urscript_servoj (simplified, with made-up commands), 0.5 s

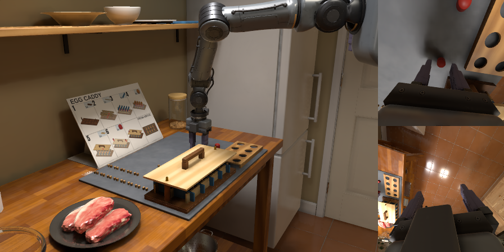R joints 153 4 -134 116 -29 42 -159, 390 -29 443, 0 0 -100, 0 -100 0, 94. L joints 13 89 -61 85 -42 3 -122, 249 640 55, 0 0 -100, -49 -87 0, 46. Torso joints 775. Base. Camera -1044 594 559, 95 6 -30, 6 -100 -1
right: servoj([2.6712, 0.0617, -2.3449, 2.0316, -0.5126, 0.7390, -2.7793])
right: rq_move(0)
left: servoj([0.2237, 1.5567, -1.0619, 1.4891, -0.7316, 0.0443, -2.1377])
left: rq_move(129)
set_torso([0.775])
set_base([0.000, 0.000, 0.0000])

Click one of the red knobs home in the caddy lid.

left: servoj([0.2163, 1.4888, -1.0676, 1.4158, -0.7171, 0.0353, -2.1702])
left: rq_move(238)
